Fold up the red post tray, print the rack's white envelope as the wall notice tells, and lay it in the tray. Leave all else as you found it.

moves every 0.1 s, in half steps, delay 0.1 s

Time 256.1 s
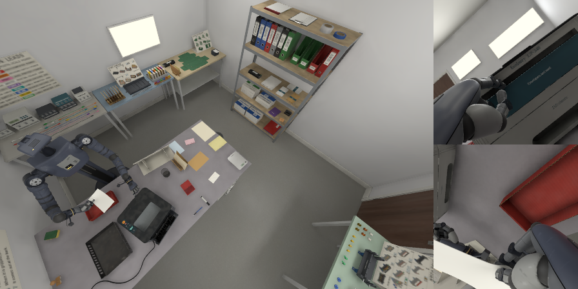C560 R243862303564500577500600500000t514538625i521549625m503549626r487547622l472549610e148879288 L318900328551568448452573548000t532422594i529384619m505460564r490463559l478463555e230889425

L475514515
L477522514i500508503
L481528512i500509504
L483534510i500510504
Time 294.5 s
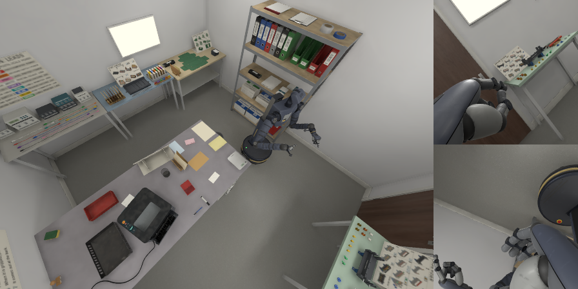C560 R736837441591500541500600500053t515513625i521580625m504581625r488581622l473583609e643862461 L815858462515583446473556579000t532422594i529390621m505460564r490463559l478463555e794891559

B573499484
B572499484
B571499485
B571499485
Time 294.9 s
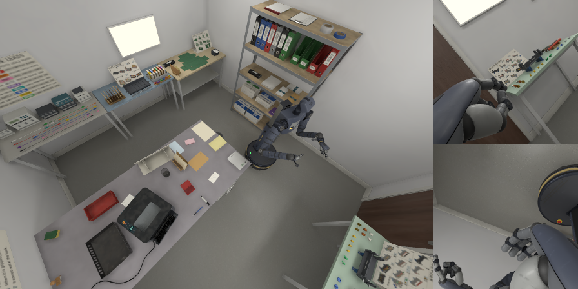C560 R746838412593500536500600500053t515513625i521580625m504581625r488581622l473583609e654862436 L827858429512583446477556580000t532422594i529390621m505460564r490463559l478463555e809891527

B569499486
B567499486
B565499486
B564499487
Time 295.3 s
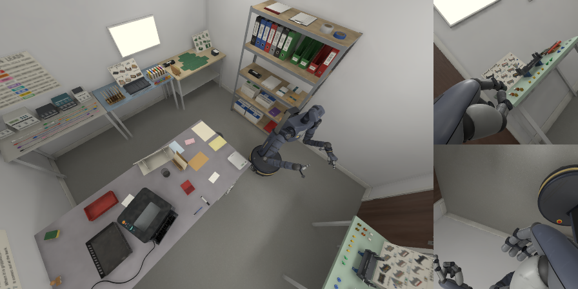C560 R755838381595500532500600500053t515513625i521580625m504581625r488581622l473583609e666862407 L837858394509583445481556581000t532422594i529390621m505460564r490463559l478463555e826891488

B562499488
B559499488
B557499488
B555499489
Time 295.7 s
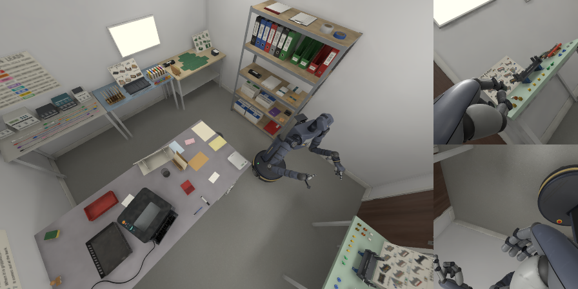C560 R761838356596500528500600500053t515513625i521580625m504581625r488581622l473583609e673862386 L843858365507583445484555582000t532422594i529390621m505460564r490463559l478463555e836891461

B552499490
B549499490
B546500491
B543500492
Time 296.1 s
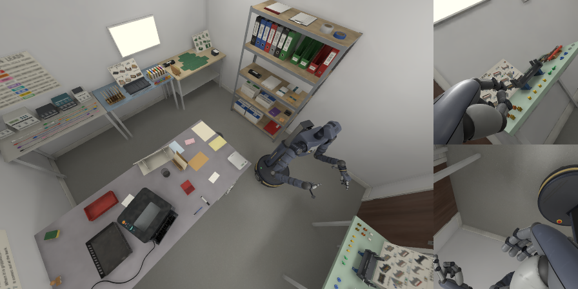C560 R765838337597500525500600500053t515513625i521580625m504581625r488581622l473583609e677862373 L847858344505583445487556582000t532422594i529390621m505460564r490463559l478463555e842891443

B540500491
B536500491
B533500493
B530500493
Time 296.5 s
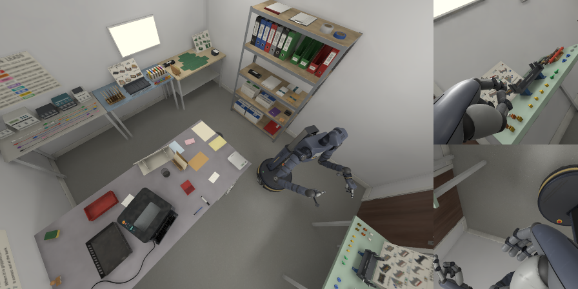C560 R768838320597500522500600500053t515513625i521580625m504581625r488581622l473583609e681862358 L851858325504583445489555582000t532422594i529390621m505460564r490463559l478463555e848891425

B526500494
B523500495
B520500495
B516500496
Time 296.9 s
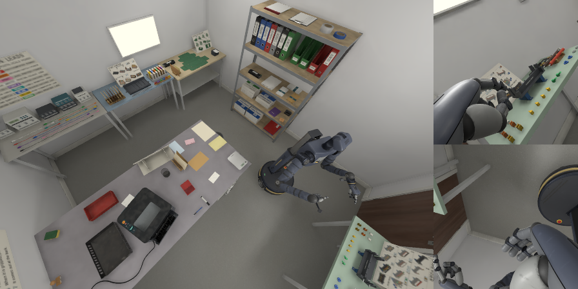C560 R770838309598500521500600500053t515513625i521580625m504581625r488581622l473583609e684862348 L853858313503583444490556583000t532422594i529390621m505460564r490463559l478463555e852891412

B511500497
B508500498
hold
B502500498
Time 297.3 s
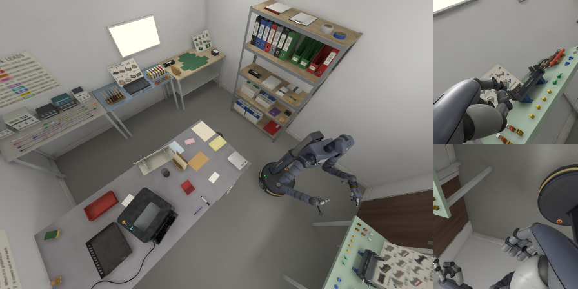C560 R771838304598500520500600500053t515513625i521580625m504581625r488581622l473583609e685862344 L853858307503583444491556583000t532422594i529390621m505460564r490463559l478463555e853891406

B505500495
B512500490
B518499485
B524499480
